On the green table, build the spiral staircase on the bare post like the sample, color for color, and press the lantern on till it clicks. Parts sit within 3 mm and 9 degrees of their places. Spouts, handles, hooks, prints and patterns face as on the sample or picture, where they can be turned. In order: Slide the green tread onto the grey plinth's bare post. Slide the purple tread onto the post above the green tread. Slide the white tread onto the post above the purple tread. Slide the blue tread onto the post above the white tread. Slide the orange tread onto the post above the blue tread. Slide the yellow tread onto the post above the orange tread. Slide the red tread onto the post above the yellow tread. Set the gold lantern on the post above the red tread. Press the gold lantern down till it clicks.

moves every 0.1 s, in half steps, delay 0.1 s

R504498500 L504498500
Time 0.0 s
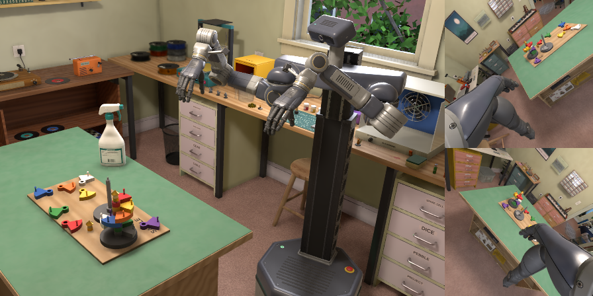C526 R480646676500600500451500413096t515488623i521606624m504606625r487607622l472604602e507645756 L556646600494600501578504562096t515512623i521394624m504394625r487393622l472396602e643636594

R504494500 L504494500
R504484502e498486498 L504484502e498486500
R504468502e500470500 L504470502e498470500
R504456502e500458498 L504456502e498460500
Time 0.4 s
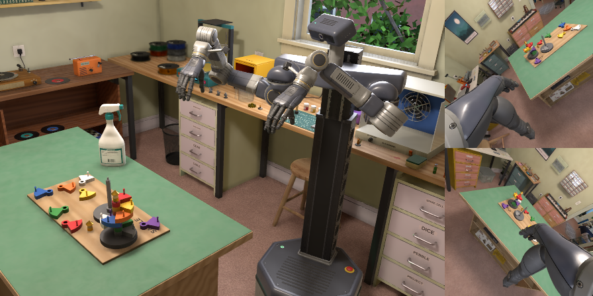C526 R480643676500600500451500413096t515488623i521606624m504606625r487607622l472604602e507644756 L556643600494600501578504562096t515512623i521394624m504394625r487393622l472396602e643635594

R504448500e498452496 L504448500e498452502
R502448500e498452496 L502448500e498452502
R502452500e498456496 L502454502e498456502
R504460500e498462498 L504462502e498464500
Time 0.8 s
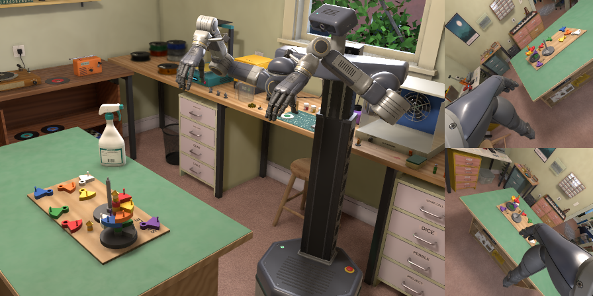C526 R480634676500600500451500413096t515488623i521606624m504606625r487607622l472604602e507634756 L556634600494600501578504562096t515512623i521394624m504394625r487393622l472396602e643625594

R504460500e498462498 L504462500e500462500
R504460502e500462498 L504460500e500462500
R504462502e500464498 L504462500e498466500
R504466502e498466500 L504466502e498468500
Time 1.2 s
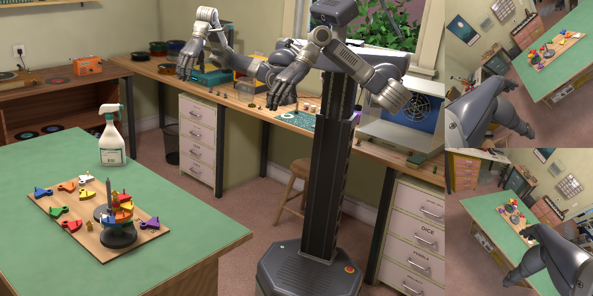C526 R480624676500600500451500413096t515488623i521606624m504606625r487607622l472604602e507625755 L556624600494600501578504562096t515512623i521394624m504394625r487393622l472396602e643616595

R502462500e498464498 L502464502e500464500
R502464500e498464498 L502466500e500466500
R504474500e500472502 L504476500e500474496
hold
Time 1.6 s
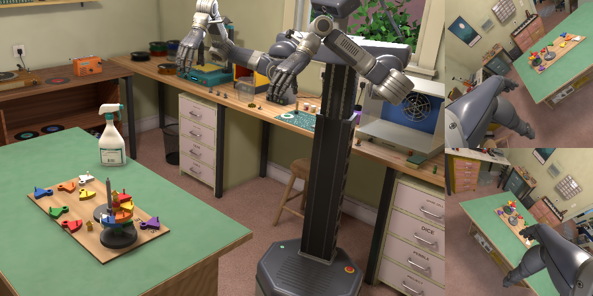C526 R480617676500600500451500413096t515488623i521606624m504606625r487607622l472604602e507617755 L555617600494600501578504562096t515512623i521394624m504394625r487393622l472396602e643608595

hold
L504498500
hold
hold
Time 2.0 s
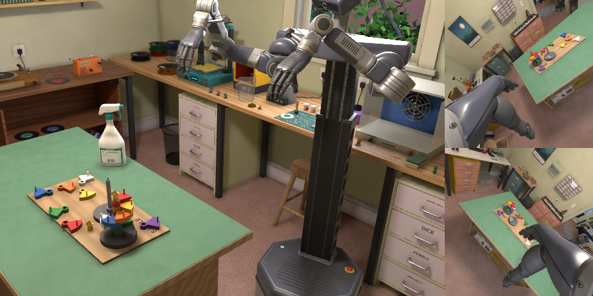C526 R480616676500600500451500413096t515488623i521606624m504606625r487607622l472604602e507615756 L555616600494600501578504562096t515512623i521394624m504394625r487393622l472396602e643607594

B501500500
B505497502
B513491505
B522485509
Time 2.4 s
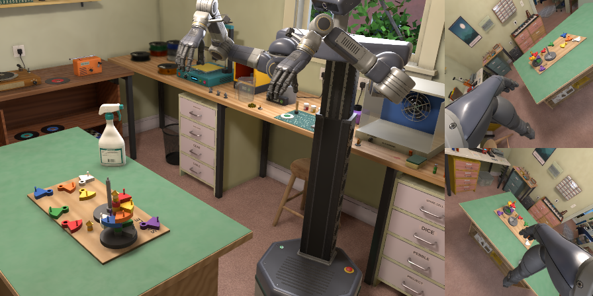C526 R480616675500600500452500413096t515488623i521606624m504606625r487607622l472604602e506615755 L555616599494600501578504563096t515512623i521394624m504394625r487393622l472396602e643606594

B530480512
B537475515
R496502498 B544471517
B548468519
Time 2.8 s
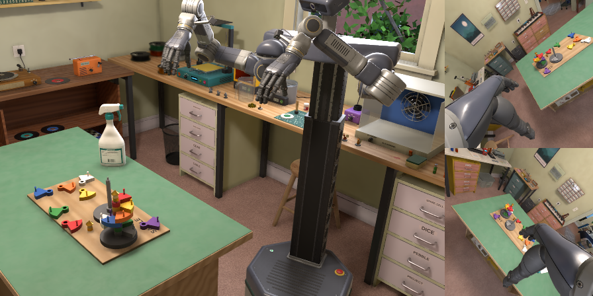C526 R468616664500600500454500411096t515488623i521606624m504606625r487607622l472604602e491615744 L546616590494600501576504565096t515512623i521394624m504394625r487393622l472396602e633607587

B551466521
B554465522
B555465522
B554465521
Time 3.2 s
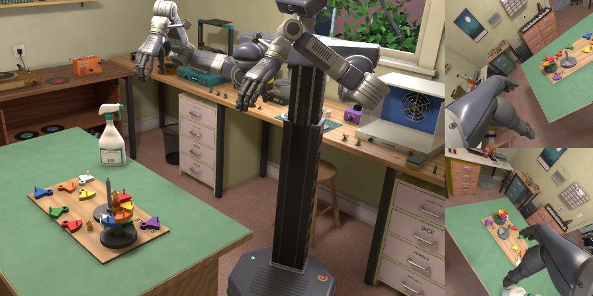C526 R444616638500600500461500408096t515488623i521606624m504606625r487607622l472604602e465615723 L527616570494600500571504570096t515512623i521394624m504394625r487393622l472396602e617606575

B551466521
B548468519
B543471517
B537475515
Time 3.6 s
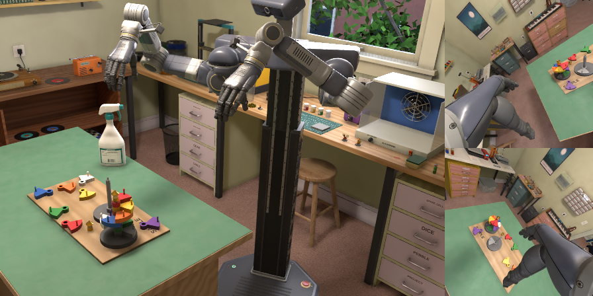C526 R425616614501600500467500406096t515488623i521606624m504606625r487607622l472604602e440615700 L512616551494600500567504575096t515512623i521394624m504394625r487393622l472396602e602606562

B530480512
B522486509
B514491506
hold
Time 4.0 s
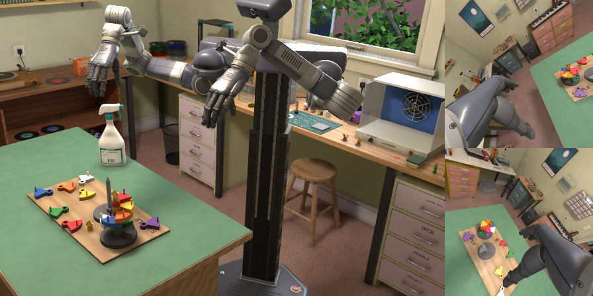C526 R415616600501600500470500405096t515488623i521606624m504606625r487607622l472604602e426615685 L504616541495600500564503577096t515512623i521394624m504394625r487393622l472396602e593606554

hold
hold
hold
hold
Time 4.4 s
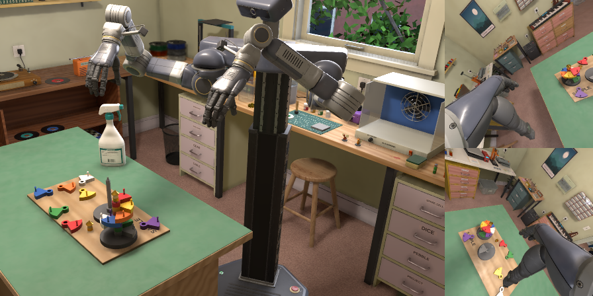C526 R416616601500600500470500405096t515488623i521606624m504606625r487607622l472604602e425615684 L505616541494600499564504577096t515512623i521394624m504394625r487393622l472396602e592606553

hold
hold
hold
hold
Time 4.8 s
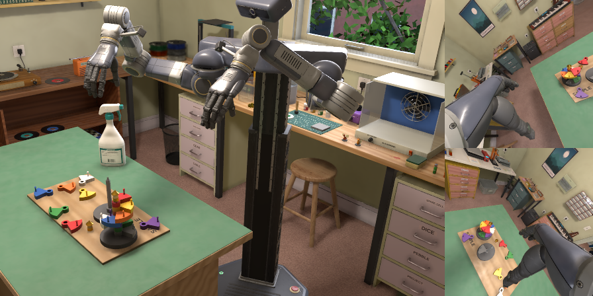C526 R415616599501600500470500405096t515488623i521606624m504606625r487607622l472604602e425615683 L504616540495600500564504577096t515512623i521394624m504394625r487393622l472396602e591606553

hold
hold
Ri499500500m500493500r500499500
Ri497500500m500467494r500480501l501492504
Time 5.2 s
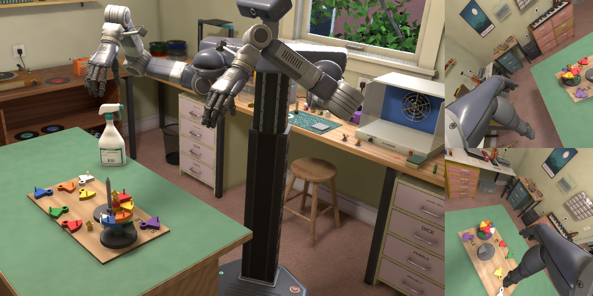C526 R415616600500600500470500405096t515488623i521606624m504606625r487607622l472604602e425615683 L504616541494600500564504577096t515512623i521394624m504394625r487393622l472396602e591606553

Ri495500500m501444473r501448487l503463506
R504498502i495500500m502447456r502436457l507439486
Rm501470459r502456447l507444458
Rm501491477r502484459l505471452
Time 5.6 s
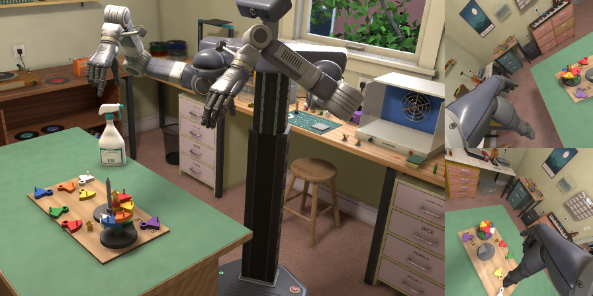C526 R415616600500600500470500405073t515488623i516605624m505547592r489546597l475554602e425615683 L504616541494600500564504577096t515512623i521394624m504394625r487393622l472396602e591606553

Rm501497492r501498485l501495470
Rm501499495r500500498l500501492
Rr500500498l501500498
Rm500501497r500500498l500500498
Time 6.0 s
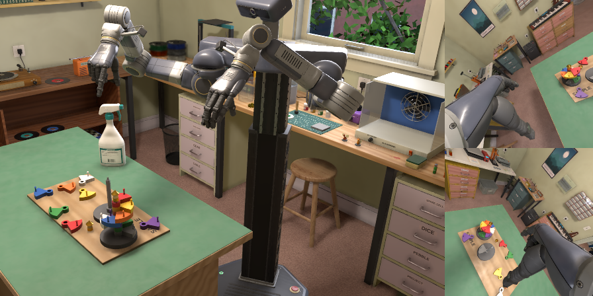C526 R415616600500600500470500405071t515488623i515605624m506543576r490540570l479539562e425615683 L504616541494600500564504577096t515512623i521394624m504394625r487393622l472396602e591606553

Rr500500498l500500498
Rr500500498
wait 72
R500504500500504500500t500503501i500492502 L516500503
R498512500500512498500t500511502i500483502 L532500504
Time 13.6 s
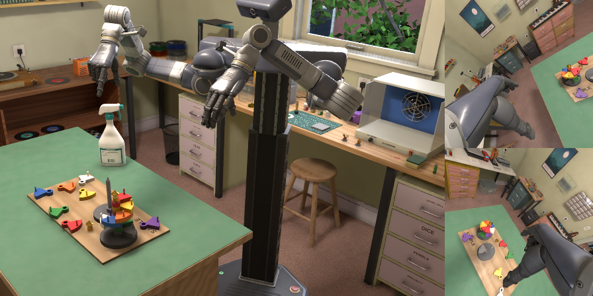C526 R415616600500600500470500405072t515488623i515605624m506544575r490540567l479539560e425615683 L505616541494600500564504577096t515512623i521394624m504394625r487393622l472396602e591606553

R494524498498522498500t500511501i500484501 L558498503
R488534497498528498500t500512501i500488500 L582498505
R486538495496534496500t500510500i500490500 L598498506e576522502
R486542495496536496500t500511500i500488500 L604500508e580522509
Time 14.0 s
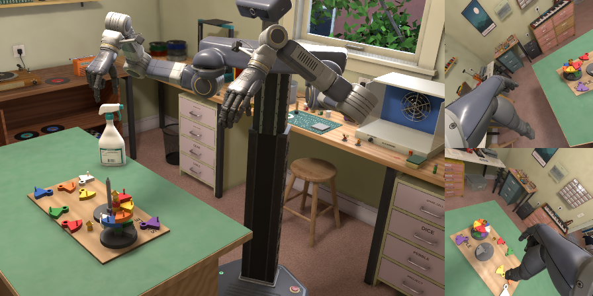C526 R412623599503600499454500411050t515501625i515587625m506544575r490540567l479539560e425618685 L518616541494600499564504577096t515512623i521394624m504394625r487393622l472396602e602608553

R484544495496538496500t500510500i500488500 L606500508e595508522
R482544495496538496500t500509500i500495500 L606500506e596508530
R482544495496536496500t500509500i500495500 L604498508e582522529
R484544495496536498500t500509500 L604498508e584522537
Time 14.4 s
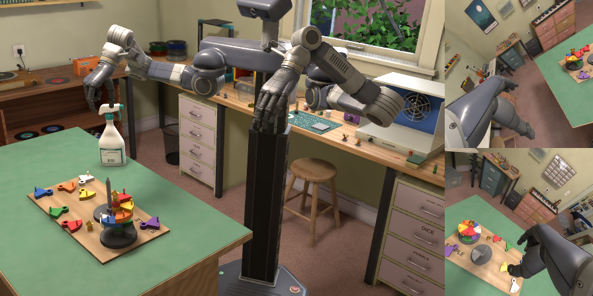C526 R408633597506600495430500428032t515512625i515576626m506544575r490540567l479539560e426621687 L541616542494600499564504577096t515512623i521394624m504394625r487393622l472396602e622612557

R484544495496538498500t500500499i500495499 L604500506
R484544495494538498500t501512498i502485497m500500497r500500498l500501498 L604500506e581518553
R484542495494538498500t500502500i500498500m500500499r500500499l500501500e496506494 L604500506e586508569
R484542495496536498500t501513498i501491498m500500498r500501498l500500499e495504490 L604498506e583504579
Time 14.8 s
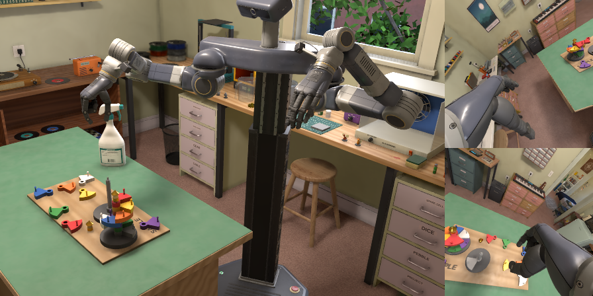C526 R404643595506599489413500451019t516521624i516566624m506544573r490540566l479539559e425624686 L564616544494600499564504577096t515512623i521394624m504394625r487393622l472396602e641617567

R484544495496536500500t499498500i498508501m500500502r500500501l500500501e493508486 L604498508e573510580
R484546495494538500500t499498500e493510484 L604498508
R482544495494538500500r500500501 L602500506
R482544493494536500500 L598500506e533524554
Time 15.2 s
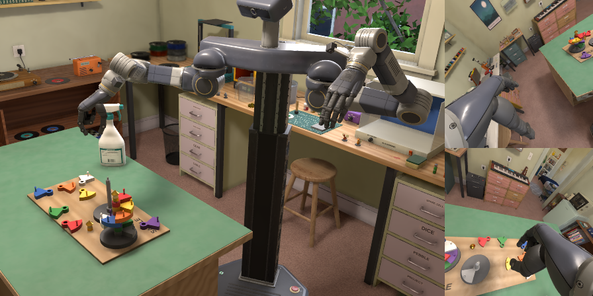C526 R400653594503599484402500478020t515522624i515571625m506544574r490540566l479539560e424625684 L587616545494600499564505577096t515512623i521394624m504394625r487393622l472396602e657620584

R484544493494536500500 L580498505e524522539
R484544497494538500500 L560498506e489548481
R482544497494538500500 L534500504e469554448
R482546493494538500500 L514502501e471532456
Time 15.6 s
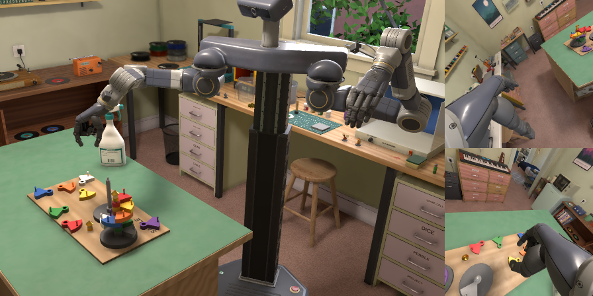C526 R396663592499598480400500506022t515521624i515572625m506544575r490540566l479539560e423629679 L603616546493600499564505577096t515512623i521394624m504394625r487393622l472396602e660628589

R482546493496538502500 L504500500e485512479
R484544495496538502500 Le494504492
R486542497494536502500
R486542495494536504500
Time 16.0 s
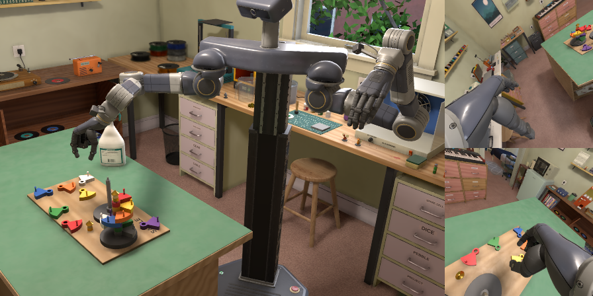C526 R392673590492597477406500534022t515521624i515572625m506544575r490540566l479539560e421634671 L603616546494600500564504577096t515512623i521394624m504394625r487393622l472396602e657633583

R484544495496538504500
R484546493496538504500
R484546493496536504500e502524460
R484544493496536504500e503518454
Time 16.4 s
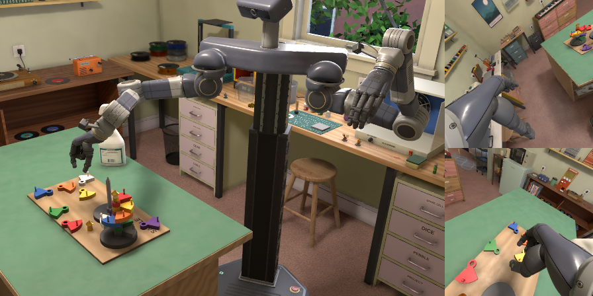C526 R388684588483596477420500559022t515521624i515572625m506544575r490540566l479539560e421641663 L603616546494600500564504577096t515512623i521394624m504394625r487393622l472396602e657633583

R484544493496538504500
R486544493496538504500
R484544493496536506500 L502498502
R484544493496536506500
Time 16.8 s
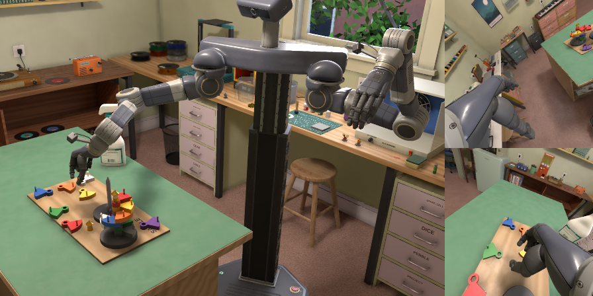C526 R384694586474595481440500580022t515521624i515572625m506544575r490540566l479539560e422646653 L604616546494600500564504577096t515512623i521394624m504394625r487393622l472396602e657633583

R484542493496536504500
R484542493498534504500e513512449
R486540495500526504500
R488532495500516504500
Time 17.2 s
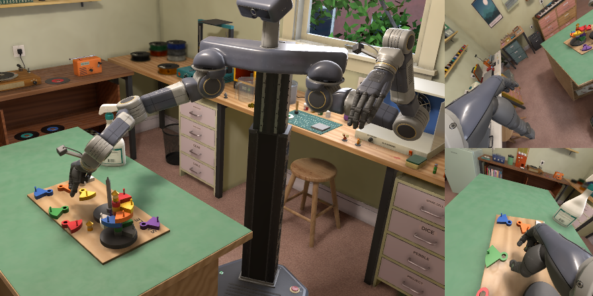C526 R380704585466593487463500593022t515521624i515572625m506544575r490540566l479539560e425651642 L604616546494600500564504577096t515512623i521394624m504394625r487393622l472396602e657633583

R492522498
R496512500498502500500
R498504502
hold
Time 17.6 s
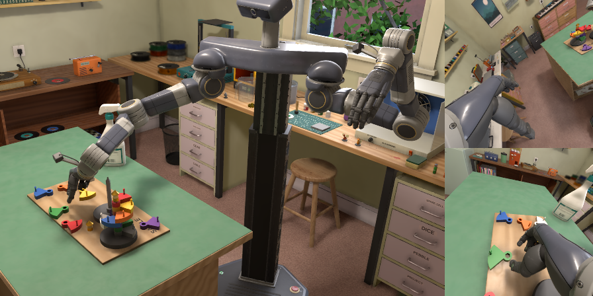C526 R378708584465593488468500595022t515521624i515572625m506544575r490540566l479539560e427652638 L604616546494600500564504577096t515512623i521394624m504394625r487393622l472396602e657633583

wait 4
R502498504 L502498504
hold
hold
hold
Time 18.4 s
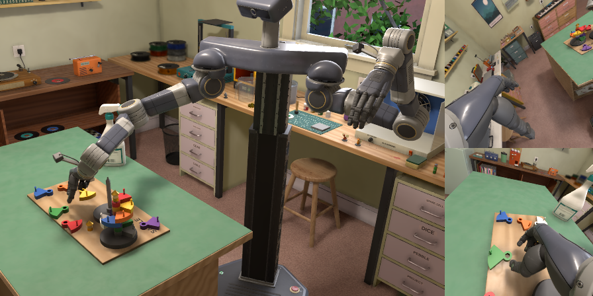C526 R378708584465593488468500595022t515521624i515572625m506544575r490540566l479539560e427653638 L604616546494600500564504577096t515512623i521394624m504394625r487393622l472396602e657633583

R496510500
R490526499
R486540497
R484544495t500504500i500497500
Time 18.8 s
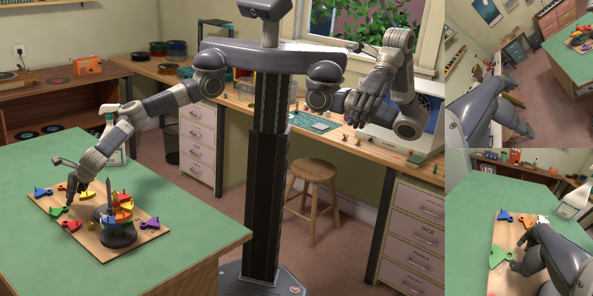C526 R376712584465593488468500595022t515521624i515572625m506544575r490540566l479539560e427654637 L604616546494600500564504577096t515512623i521394624m504394625r487393622l472396602e657633583

R488534497t500505500i500496500
R494516500
R498504502t500504500i500496500
Rt500503500i500496500
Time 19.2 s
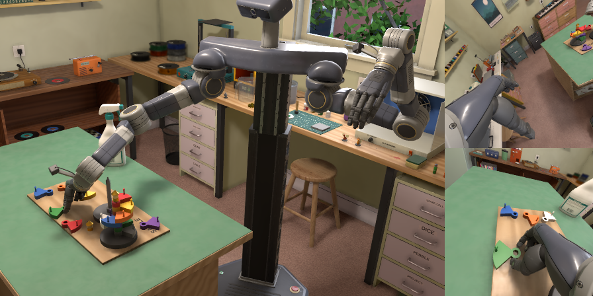C526 R374718583465593488468500595016t515525624i515569625m506544574r490540566l479539560e429656633 L604616546494600500564504577096t515512623i521394624m504394625r487393622l472396602e657633583

Rt500503500i500496500
Rt500503500i500496500
Rt500503500i500496500
Rt500501500i500498500
Rt500506498i501493498m500500499r500500499l500500499
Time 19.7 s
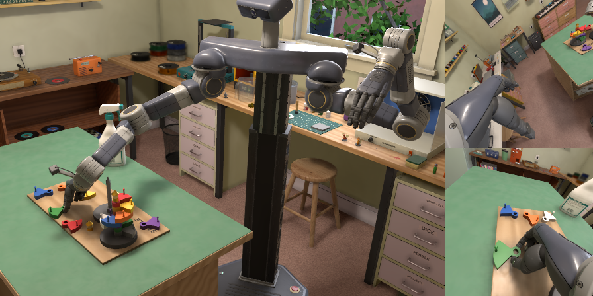C526 R374719583465593488468500595011t515529624i515565625m506544574r490540566l479539560e429656633 L604616546494600500564504577096t515512623i521394624m504394625r487393622l472396602e657633583

Rt501514496i502486496m500500497r500500497l500500497
Rt502521493i503480493l501500497
R502496502m500500497r500500497
R502488502t502521493i503481493m500500497r500500497l501501498
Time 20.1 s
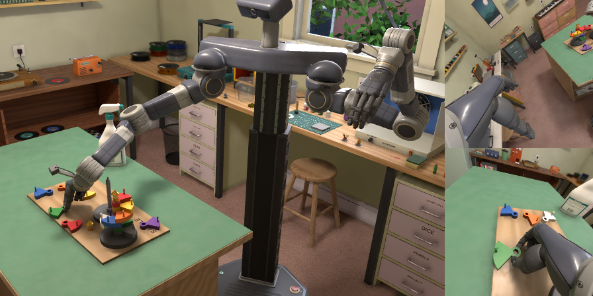C526 R374718583465593488468500595008t515530624i515563625m506544572r490540563l479539557e429656633 L604616546494600500564504577096t515512623i521394624m504394625r487393622l472396602e657633583

R502478502500498500500m500500497l501501498
R506466502500492500500m500500497r500500497l500500498e489486513
R510460503500486500500m500500497r500500497l500500498e484480525
R516456501500476500500
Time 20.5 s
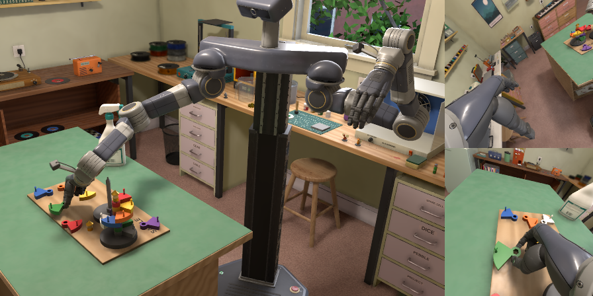C526 R375713583465593486464500593008t515530624i515563625m507544568r490540560l479540555e428654635 L604616546494600500564504577096t515512623i521394624m504394625r487393622l472396602e657633583

R522456501500468500500m500500497r500501497l500501498
R524454501500464500500
R524452501500464500500m500500497l500501498
R524452501500462500500e487478547
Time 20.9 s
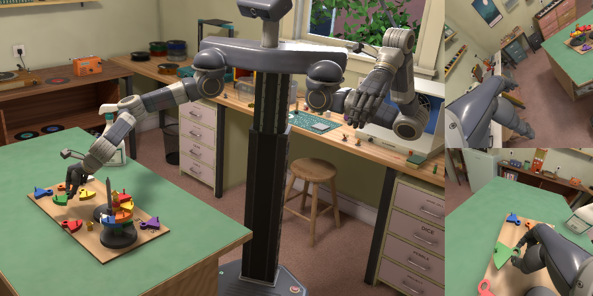C526 R380703582469593479442500582008t515530624i515563625m507544565r490541557l479541552e424651646 L604616546494600500564504577096t515512623i521394624m504394625r487393622l472396602e657633584

R524454501500462500500m500501498r499501499e487472545
R524454501500464500500
R524452499500464500500
R524452499500462500500r500502499
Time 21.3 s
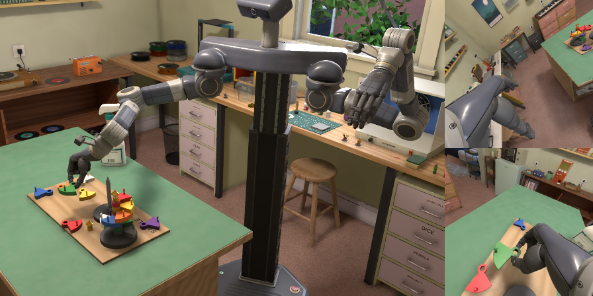C526 R385694582475593472424499565008t515530624i515563625m507545563r490542557l478541551e422646656 L604616546494600500564504577096t515512623i521394624m504394625r487393622l472396602e657633583

R522452501500462500500
R522454501498464500500e499478544
R524456499498464500500e500474540
R522464499500462500500
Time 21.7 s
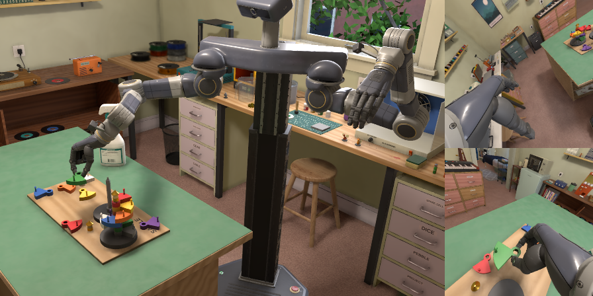C526 R391683581485593465407500537008t515530624i515563625m507545563r490543556l478541551e421641666 L604616546494600500564504577096t515512623i521394624m504394625r487393622l472396602e657633583

R520472499500462500500
R518478499500464500500
R518486501500464498500
R516492501500462498500e510496537
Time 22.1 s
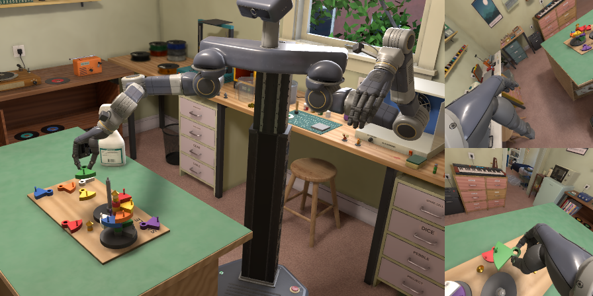C526 R395677580496593463400499510008t515530624i515563625m507545563r490543556l478541551e422638675 L604616546494600500564504577096t515512623i521394624m504394625r487393622l472396602e657633583

R516496501498462500500e512498535
R516500501498464500500e510496529
R516500499500464500500
R516498499500462500500
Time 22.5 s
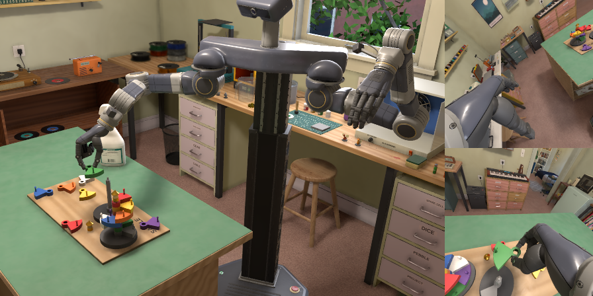C526 R399677580507593463402500481008t515530624i515563625m507545563r490543556l478541551e425638682 L604616546494600500564504577096t515512623i521394624m504394625r487393622l472396602e657633583

R516498499500462500500
R516500501500464500500
R516498499498464500500
R516498499498462500500e505498512
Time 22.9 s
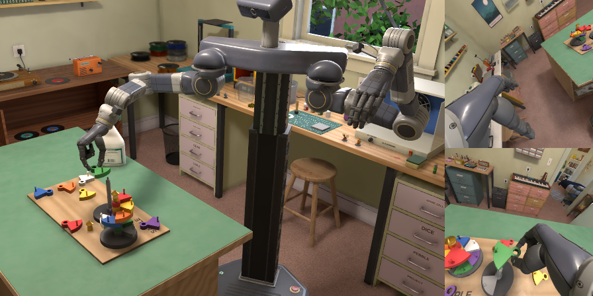C526 R403677580517593467411500454008t515530624i515563625m507545563r490543556l478541551e427638687 L604616546494600500564504577096t515512623i521394624m504394625r487393622l472396602e657633583

R516498499500462500500
R514500499500464500500
R512500499500462500500t503520494
R510498501500462500500
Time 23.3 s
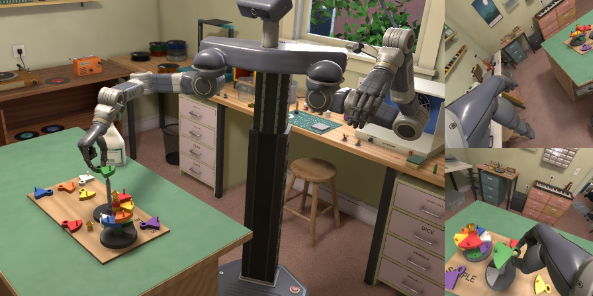C526 R407677579526593473428500431008t515530624i515563625m507545563r490543556l478541551e428639689 L604616546494600500564504577096t515512623i521394624m504394625r487393622l472396602e657633583

R510498501500462500500
R508500498500462500500
R506500498500462500500e493508480
R506498500500464500500
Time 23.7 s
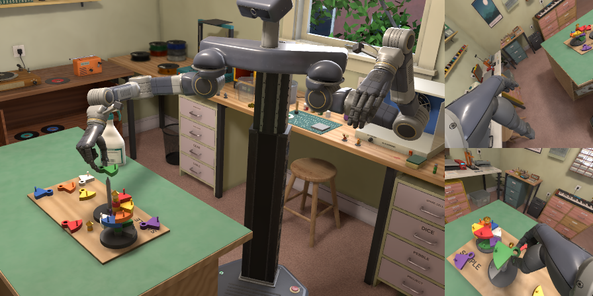C526 R408677579532593480447500415008t515530624i515563625m507545563r490543556l478541551e427642686 L604616546494600500564504577096t515512623i521394624m504394625r487393622l472396602e657633583

R506498500500464500500
R506498500500462500500
R506498498500462500500
R506500498500462500500
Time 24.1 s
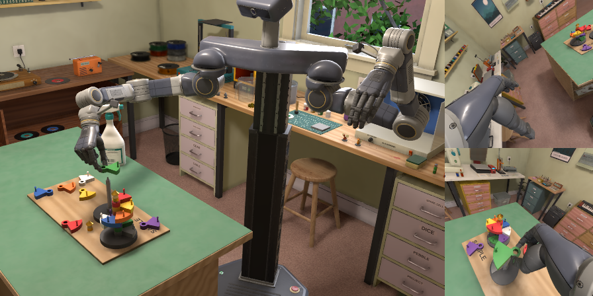C526 R410676579537593491477500403008t515530624i515563625m507545563r490543556l478541551e425644680 L604616546494600500564504577096t515512623i521394624m504394625r487393622l472396602e657633583

R506500498500462502500e488494463
R506498498500464502500
R506498500500464500500
R508498500500462500500
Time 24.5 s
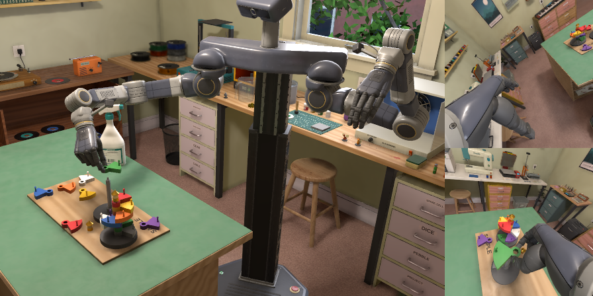C526 R411677578537593502505500400008t515530624i515563625m507545563r490543556l478541551e423643672 L604616546494600500564504577096t515512623i521394624m504394625r487393622l472396602e657633583

R508498498500462500500
R508498498500464500500
R506498498500464500500e493482451
R506498498500464500500
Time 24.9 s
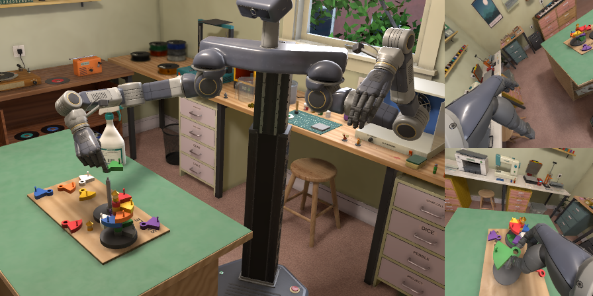C526 R412677578536593512533500406008t515530624i515563625m507545563r490543556l478541551e421642662 L604616546494600500564504577096t515512623i521394624m504394625r487393622l472396602e657633583

R508500500500466500500
R508508500500474500500
R504514500500482500500
R502516502
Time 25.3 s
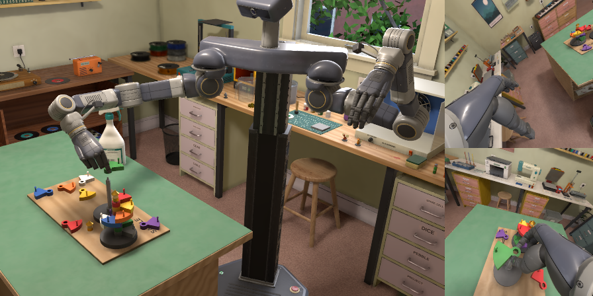C526 R413678578532593520554500416008t515530624i515563625m507545563r490543556l478541551e420639653 L604616546494600500564504577096t515512623i521394624m504394625r487393622l472396602e657633583

R502512504
hold
R502500502
hold
L502500502
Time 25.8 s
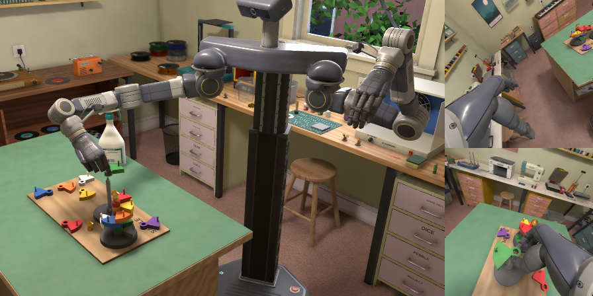C526 R413680578532593521555500417008t515530624i515563625m507545563r490543556l478541551e421641652 L604616546494600500564504577096t515512623i521394624m504394625r487393622l472396602e657633584

hold
R500500500500504500500
R498502500500508500500
R496508500502510498500
R498516500502510498500
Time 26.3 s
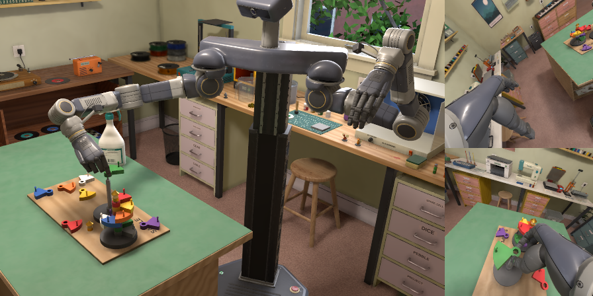C526 R413681578533592520552500415008t515530624i515563625m507545563r490543556l478541551e421641652 L604616546494600500564504577096t515512623i521394624m504394625r487393622l472396602e657633584

R500520500500506500500
R500520502
R500516502
R502512502e500500500
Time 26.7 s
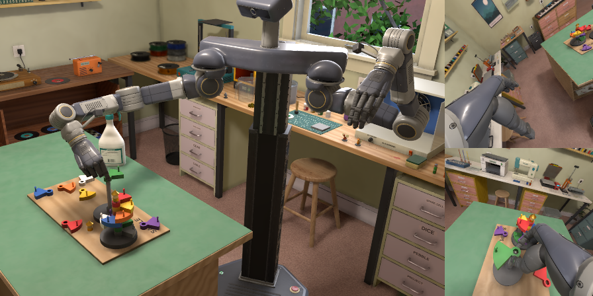C526 R413685577534592519549500413008t515530624i515563625m507545563r490543556l478541551e421643653 L604616546494600500564504577096t515512623i521394624m504394625r487393622l472396602e657633584

hold
hold
hold
hold
R502508502
